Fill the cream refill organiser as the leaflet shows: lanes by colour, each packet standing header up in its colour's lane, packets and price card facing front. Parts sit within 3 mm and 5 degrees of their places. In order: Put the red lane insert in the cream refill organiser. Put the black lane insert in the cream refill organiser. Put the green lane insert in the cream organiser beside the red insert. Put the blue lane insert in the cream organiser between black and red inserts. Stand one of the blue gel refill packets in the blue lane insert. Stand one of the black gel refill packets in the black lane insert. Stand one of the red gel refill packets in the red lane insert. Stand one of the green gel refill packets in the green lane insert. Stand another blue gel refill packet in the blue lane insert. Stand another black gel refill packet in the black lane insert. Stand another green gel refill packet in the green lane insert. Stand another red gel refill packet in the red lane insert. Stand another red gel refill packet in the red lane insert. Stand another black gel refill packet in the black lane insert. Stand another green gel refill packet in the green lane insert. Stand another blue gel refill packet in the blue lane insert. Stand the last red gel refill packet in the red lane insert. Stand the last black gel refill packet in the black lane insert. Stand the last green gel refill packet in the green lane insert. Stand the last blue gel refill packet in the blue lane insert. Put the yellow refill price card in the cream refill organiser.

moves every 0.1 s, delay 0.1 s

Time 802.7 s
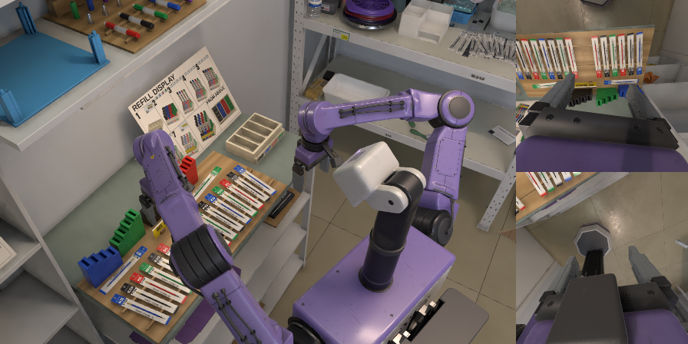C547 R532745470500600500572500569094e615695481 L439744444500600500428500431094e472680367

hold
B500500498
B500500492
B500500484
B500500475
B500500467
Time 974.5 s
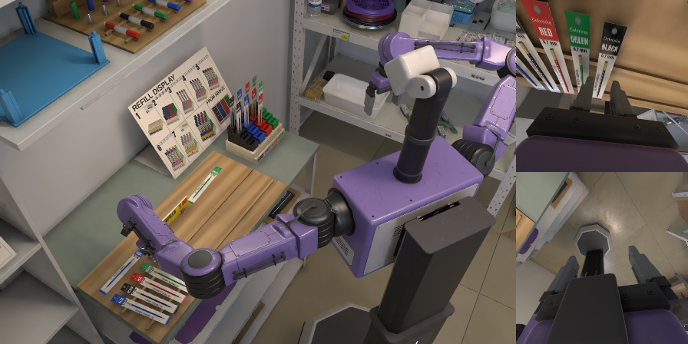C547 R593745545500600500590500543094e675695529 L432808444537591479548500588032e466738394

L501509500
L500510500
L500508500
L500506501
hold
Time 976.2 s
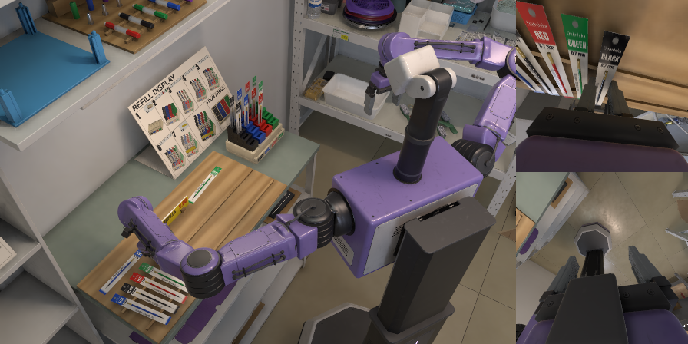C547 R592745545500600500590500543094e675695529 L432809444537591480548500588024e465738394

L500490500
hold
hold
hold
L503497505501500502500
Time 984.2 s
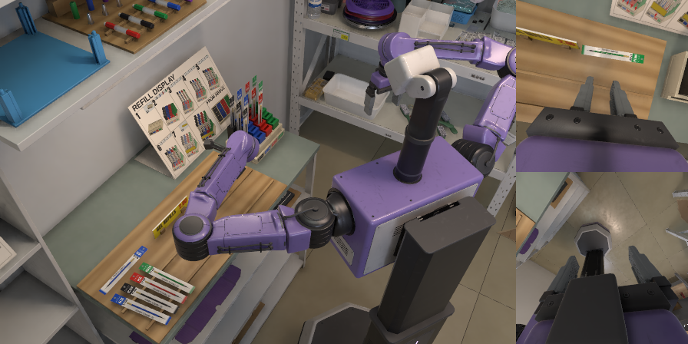C547 R593745545500600500590500543094e675695529 L462789507464591521551500586032e458737415

L469510438489498481500
L470512438489499481500
L470513439489499481500
L470514439489498481500
L469513439489498481500
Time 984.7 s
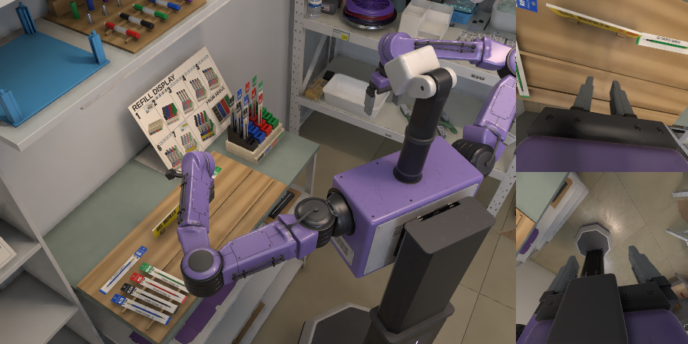C547 R593745544500600500590500543094e675695529 L448794478494600504549499587032e466738393

Re500500500 L469513438490498482500e507495488
L470512439490499482500
L471513441490499483500
L473513445490499484500
L477515455492499487500
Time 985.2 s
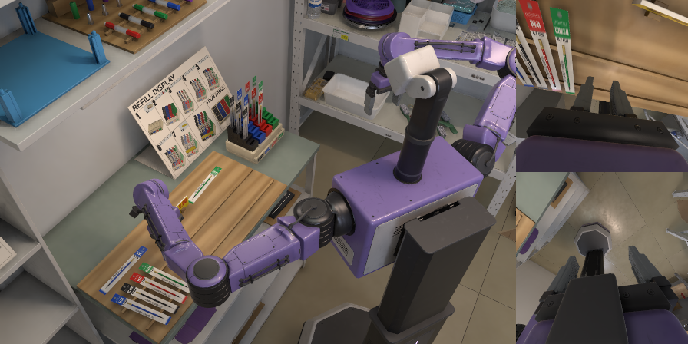C547 R593745544500600500590500543094e675695529 L434800450523597489547499588032e469737388

L483515466494499490500
L490513480496499494500
L495509490
L499505497
L500503499
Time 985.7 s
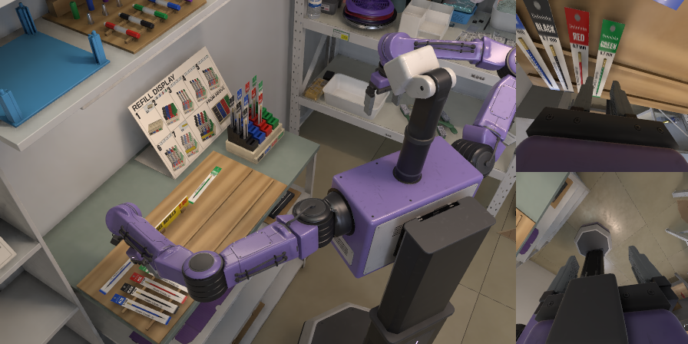C547 R592745544500600500590500543094e675695529 L427806436538591481546500589032e467737391

hold
hold
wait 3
L500501500
L500502500
L500505500
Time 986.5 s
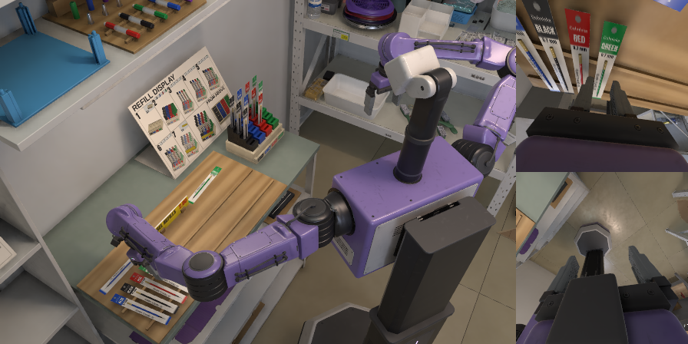C547 R593745545500600500590500543094e675695529 L427807436537591481546500589032e467737391

L500507500
L500509500
L500510500
L500508500
L500506500
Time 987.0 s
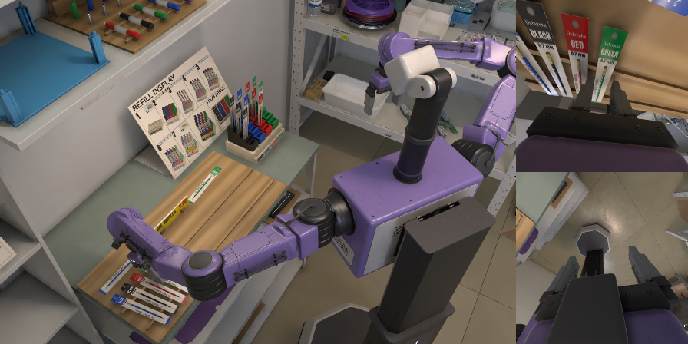C547 R593745545500600500590500543094e675695529 L427811435537591481546500589032e466737392

hold
hold
hold
L500500500500500500483
hold
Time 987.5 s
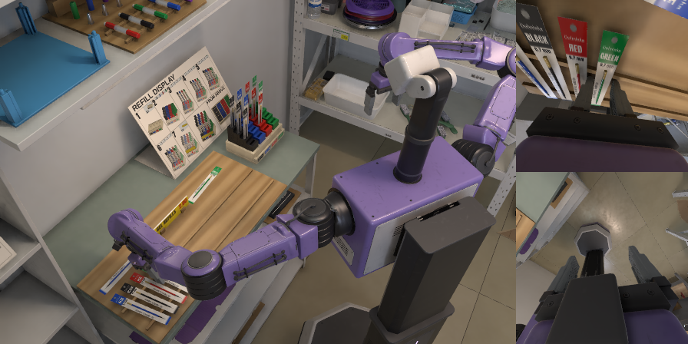C547 R593745545500600500590500543094e675695529 L427812435537591481546500589032e466738392

hold
hold
L500497500
L500493500
L501489500
L501486500
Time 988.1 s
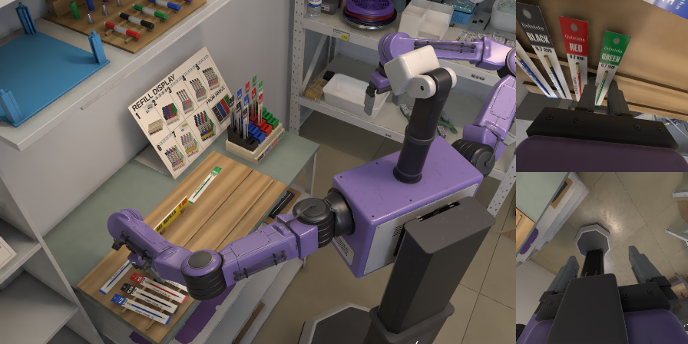C547 R592745545500600500590500543094e675695529 L427811435537591481546500589024e466738392

L501485500
L500486500
L500490500
hold
L500498500
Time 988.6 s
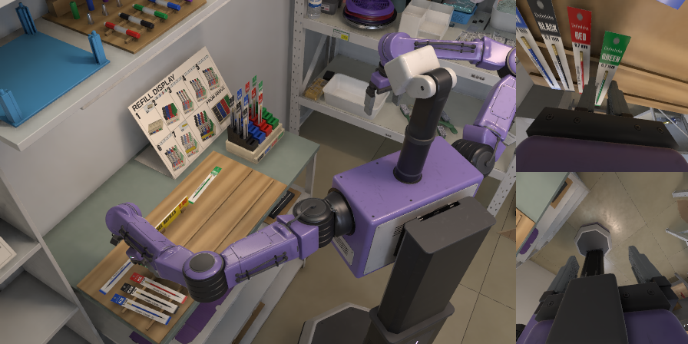C547 R593745545500600500590500543094e675695529 L427805435537591481546500589024e467737391

hold
hold
L503498506500501501500
L507496513501501503500
L514492525503501506500
L520488535505500509500
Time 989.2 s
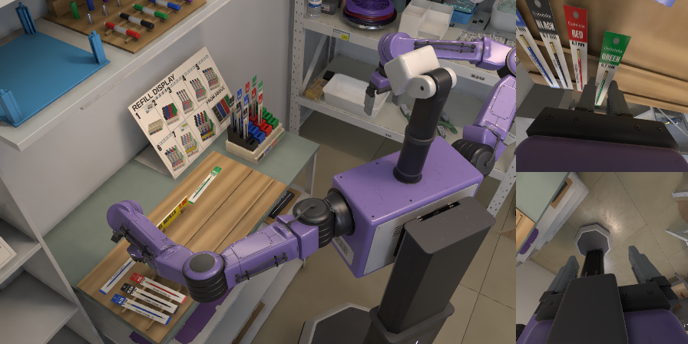C547 R592745544500600500590500543094e675695529 L428804438536591481546500589024e467737391

L527483546507500511500
L531481553508501513500
L532480557508501514500
L533480558508501514500
L533479558509501514500
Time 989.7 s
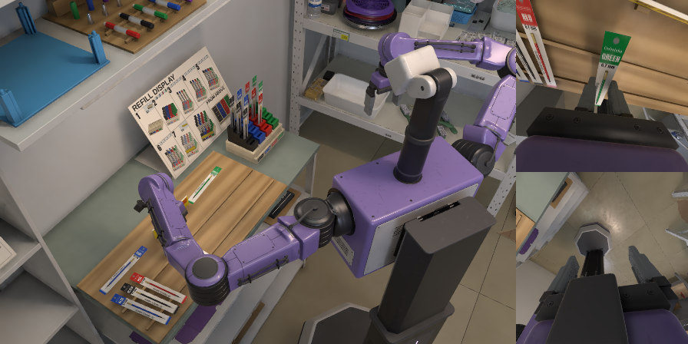C547 R593745544500600500590500543094e675695529 L440797459518598490547501588024e468738389

L533479558509501514500
L532478558509501514500
L532478559508501514500
L533478559508501514500
L533479558508502514500
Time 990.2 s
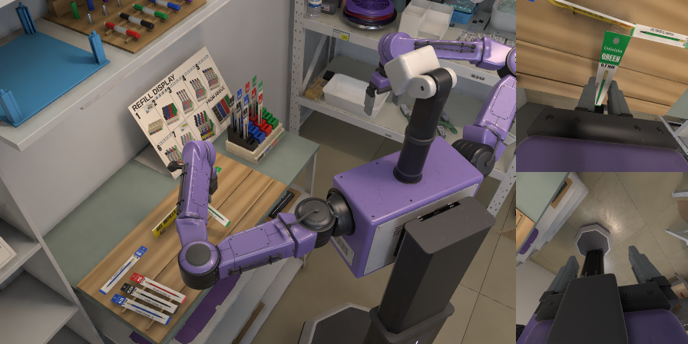C547 R593745544500600500590500543094e675695529 L455786486494600503549500587024e462737401

L533480558509502514500e488496553
L533481558509501514500e491497558
L534483559509501514500e496497564
L534485560509501514500
L534488561509502515500
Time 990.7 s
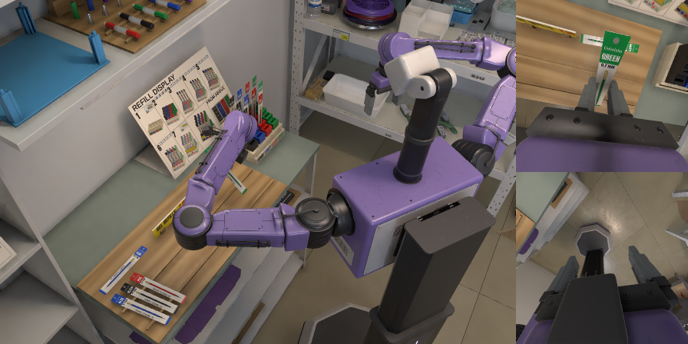C547 R592745544500600500590500543094e675695529 L471777514472595516550500587024e457735427

L534489561509502515500
L535490561510502515500
L535490560510501515500
L535490560510501515500
L534489560509501514500
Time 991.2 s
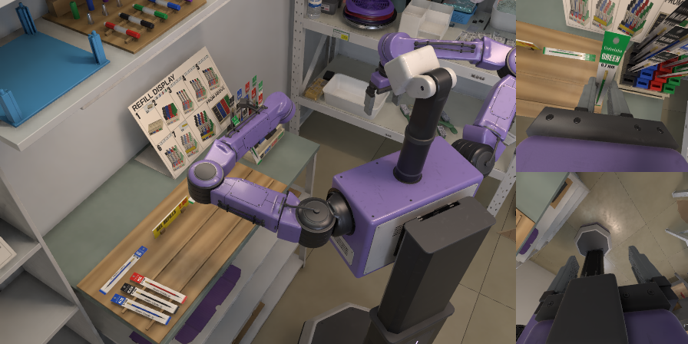C547 R593745545500600500590500543094e675695529 L488772542451582530552500586024e464730459

L534489560509502514500
L535489560509502515500
L534489560510502515500
L531489559510502515500
L520492555509502513500
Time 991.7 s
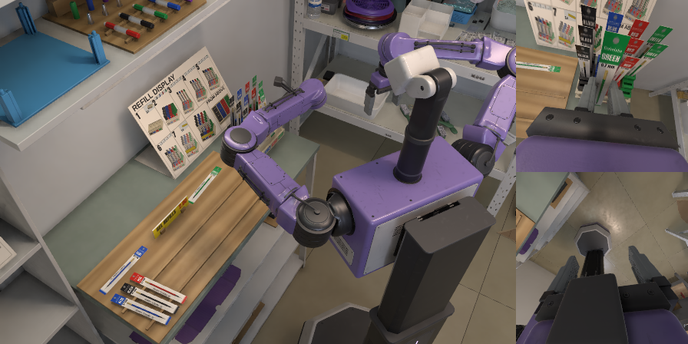C547 R593745545500600500590500543094e675695529 L504767571434563541553500585024e486725484

L507497549508501512500e540516524
L491502540507501510500
L481505530506501508500
L479505519504501505500
L483504511502501503500
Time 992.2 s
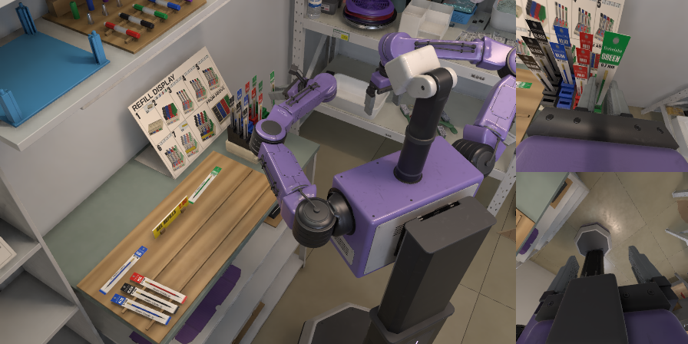C547 R593745545500600500590500543094e675695529 L507766592425545549554499584024e503731495

L489503505
hold
L498501501
hold
hold
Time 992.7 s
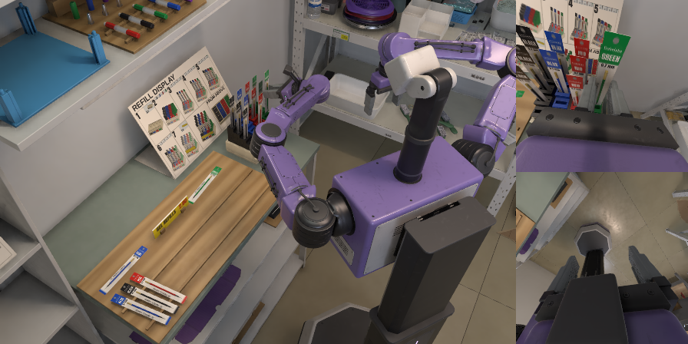C547 R593745545500600500590500543094e675695529 L503767595425542550555499583024e503733495

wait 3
L500502499
L500504499
L500506500
L500507500
L501507500
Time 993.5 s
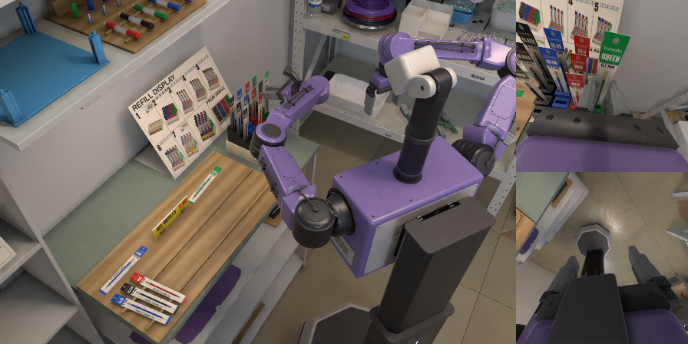C547 R593745545500600500590500543094e675695529 L503768595425543550555499584024e503734495

L501505500
L500503500
hold
L499501499
hold
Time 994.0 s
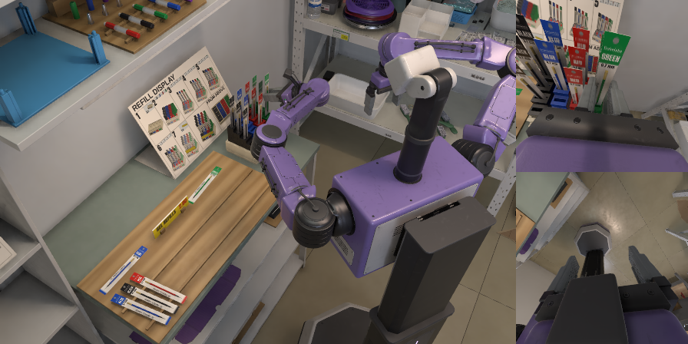C547 R593745545500600500590500543094e675695529 L503770595425543550555499584024e503735496

hold
hold
L500502500
L500505501
L500510501
L500515500
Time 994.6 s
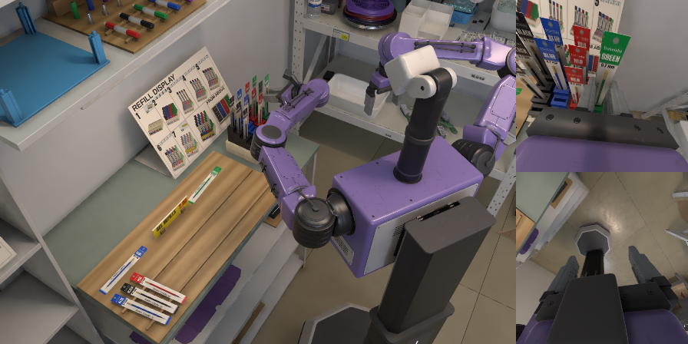C547 R593745545500600500590500543094e675695529 L503771595425543550555499584024e503736496

L499521500
L499523500
L500522500
L500518500
L500512500
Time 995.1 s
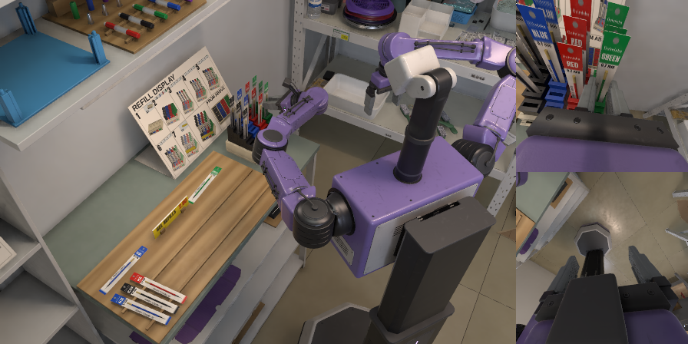C547 R593745545500600500590500543094e675695529 L503780595425543550555499584024e504741496

L501507499500500500510
L501502499500500500508
hold
hold
hold
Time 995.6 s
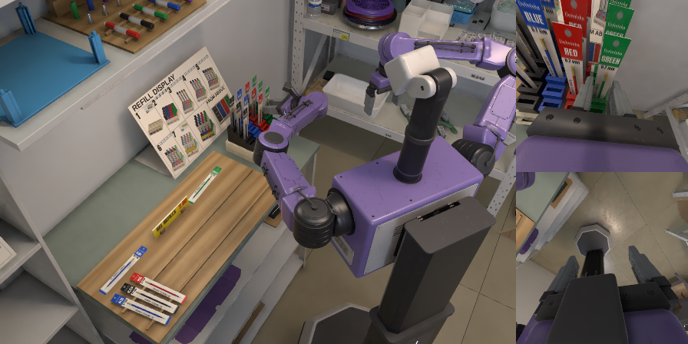C547 R593745545500600500590500543094e675695529 L503784595425543550555499584032e505742496

hold
L502499499
L505499496
L510498490
L511498484500500499500
L506498474498499497500
L497500464496499494500
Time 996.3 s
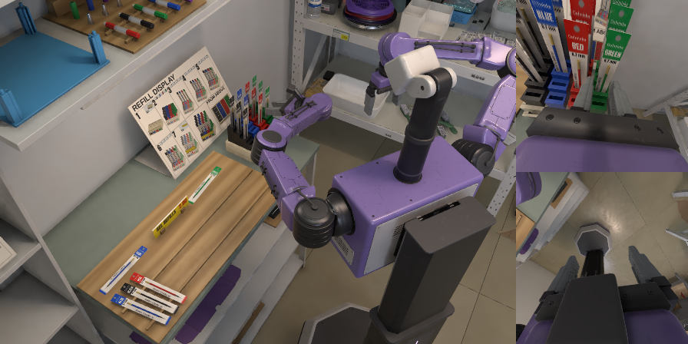C547 R593745545500600500590500543094e675695529 L506783591425543550555499583032e503741496

L485502454494499491500
L475505446493498488500
L468505441492497487500
L466506439491497487500e448497454
L466505439491498486500e451501448
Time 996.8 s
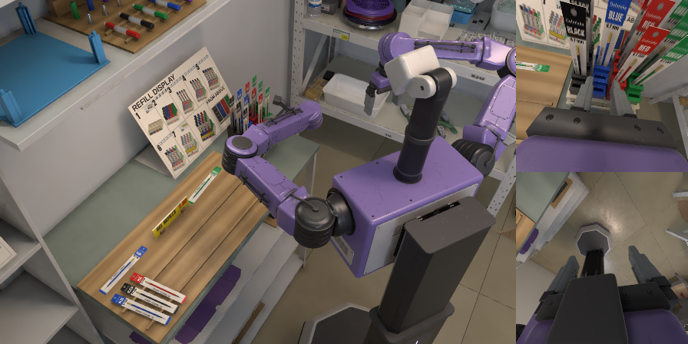C547 R592745545500600500590500543094e675695529 L497784568432559544553498585032e483735484

L466506439491498486500e456504444
L466505439491498486500
L466505439491498487500
L466505439491498487500
L466505439491497486500
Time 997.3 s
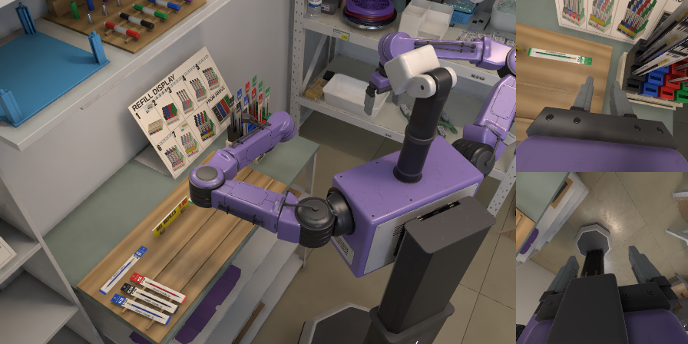C547 R592745545500600500590500543094e675695529 L482787540447578534551498586032e463736457

L466505438491497486500
L467504438491498486500
L467504438491498486500
L467504439491498486500
L467506439491498487500
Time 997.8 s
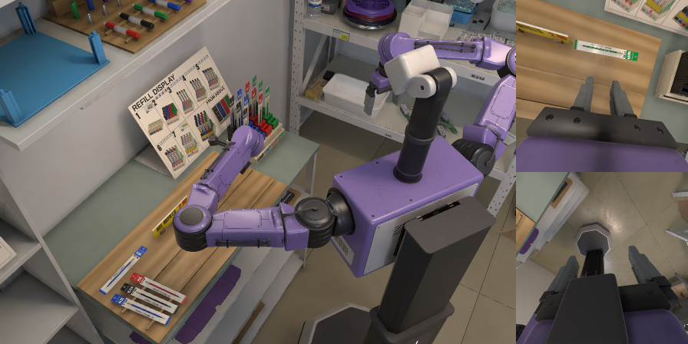C547 R593745545500600500590500543094e675695529 L466789511465591521548499588032e457737424

L467507439492498487500
L467508439493498487500
L467508439493498486500
L468509439493498486500
L468510439493498487500
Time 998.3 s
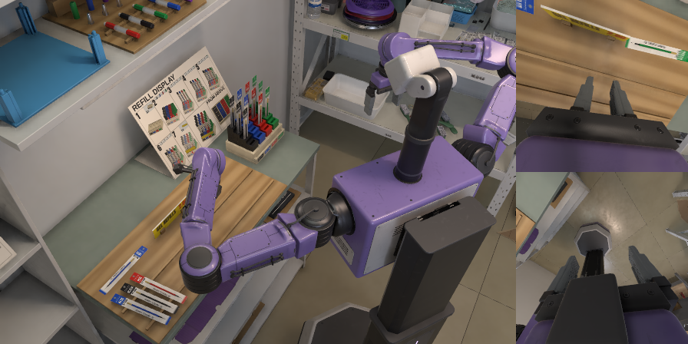C547 R593745544500600500590500543094e675695529 L451792483485598509546499589032e464738396

L468510439493498487500
L467509440493498487500e515497477
L467509440493498487500e512494483
L468509440493499487500
L468508440493499487500
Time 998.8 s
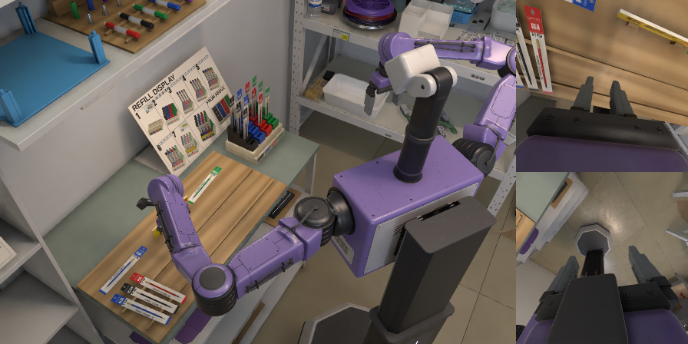C547 R593745545500600500590500543094e675694529 L436797455506600498543499590032e472737383

L468508440493498487500
L468508440493498488500
L468508441493499488500
L469509443494499488500
L472510447494499489500
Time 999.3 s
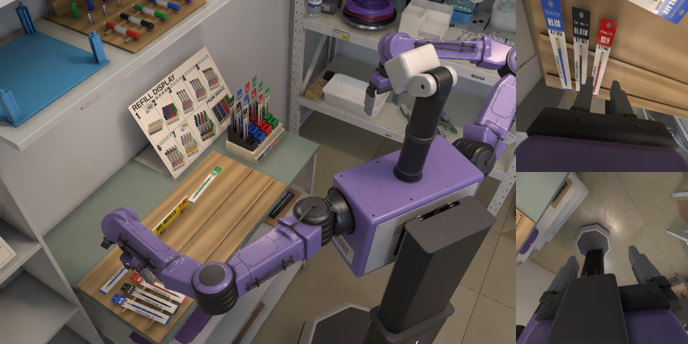C547 R593745544500600500590500543094e675694529 L421800426527596489541499591032e473735383

L477512457495499491500
L482513468496499494500
L489512481497500497500
L495509491498500499500
hold
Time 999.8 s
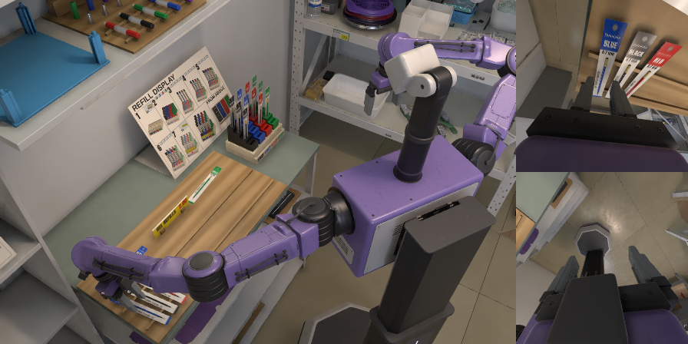C547 R592745545500600500590500543094e675694529 L412806410539591484540499592032e467736390

L500502500
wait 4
L500500500
hold
hold
L500501500
L500502500
L500505500
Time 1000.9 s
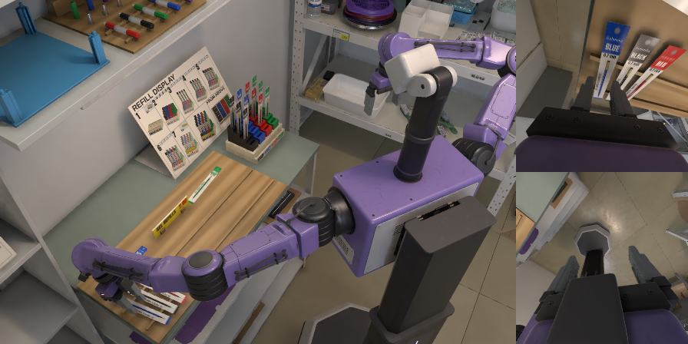C547 R593745545500600500590500543094e675694529 L412807410539591483540500592032e467736391

L500508500
L500510500
L500510500
L500508500
L500506500
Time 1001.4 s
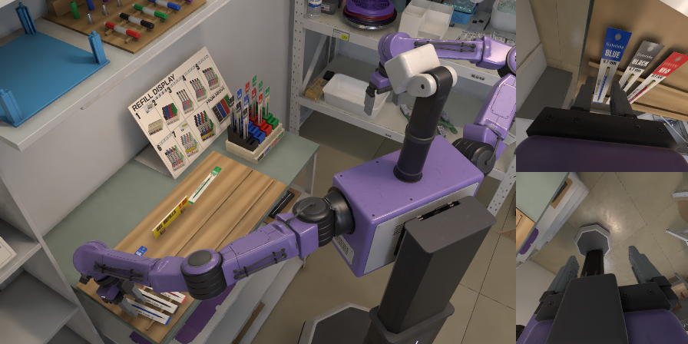C547 R593745545500600500590500543094e675694529 L412811410539591483540500592032e466737392

hold
hold
hold
L501500500500500500483
hold
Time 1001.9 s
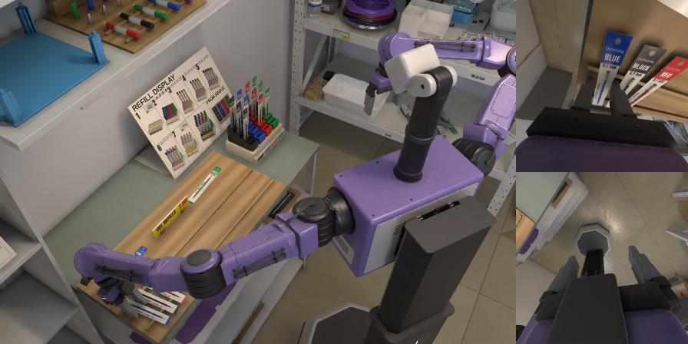C547 R593745545500600500590500543094e675694529 L412812410539591483540500592032e466737393

hold
hold
L500497500
L500494500
L500489500
L500485500
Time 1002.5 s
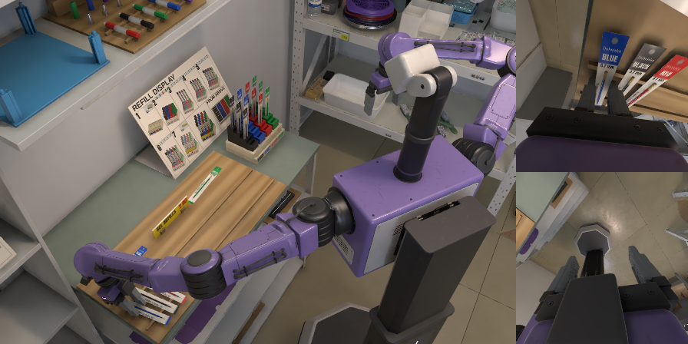C547 R592745545500600500590500543094e675694529 L412811410539591483540500592024e466737392

L500484500
L500486500
L500490500
hold
hold
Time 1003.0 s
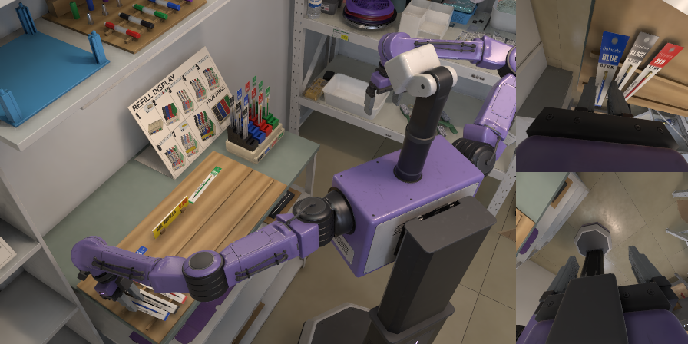C547 R593745545500600500590500543094e675694529 L412805410538591483540500592024e467736391

hold
L503498505500500501500
L507496512501501503500
L514492523503501506500
L519489534505501508500e514494482
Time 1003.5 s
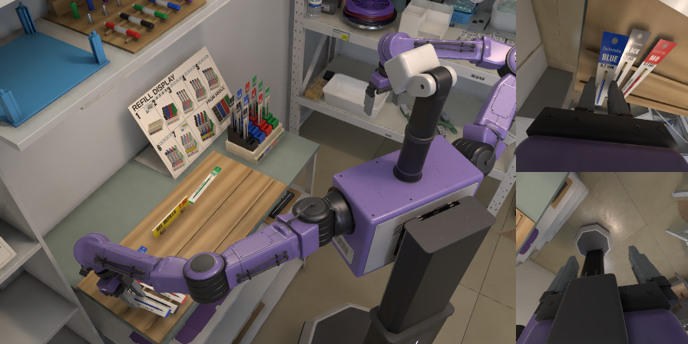C547 R592745545500600500590500543094e675694529 L413804413536592483540501592024e468736389

L525485545506501510500
L529482551506501512500
L532480556507501513500
L532480557507501513500
L532481557507502513500
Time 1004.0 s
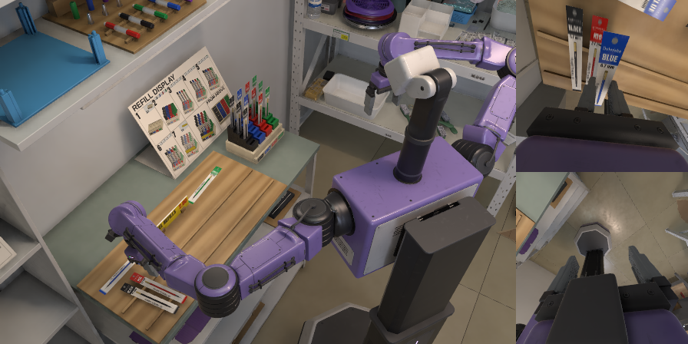C547 R593745545500600500590500543094e675695529 L426796435518598492542500591024e474734381

L532481557507502513500
L532480557508502513500
L532479558508502514500
L531479558507502514500
L532480558507502514500
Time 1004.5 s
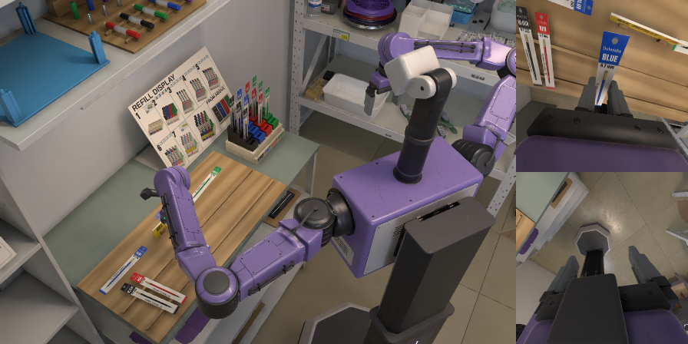C547 R593745544500600500590500543094e675695529 L441787462495600503545500589024e474737381

L532480557507501513500
L532481557508502513500
L532482557508502513500
L532484558508502514500
L533486559508502514500
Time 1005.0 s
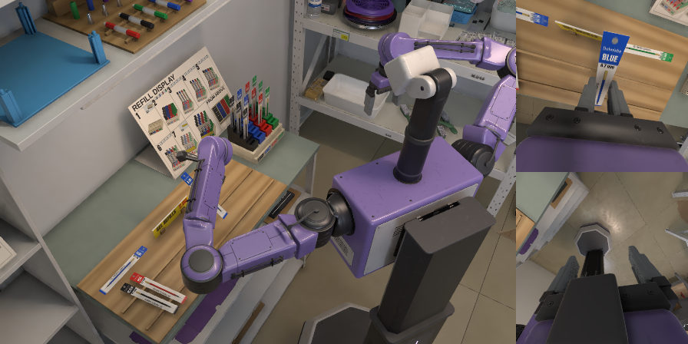C547 R593745544500600500590500543094e675695529 L456778489473595514547500588024e464737396

L533489559508502514500
L534490559508502513500e487497566
L533490559509502513500
L534491559509502513500
L533490559509502514500
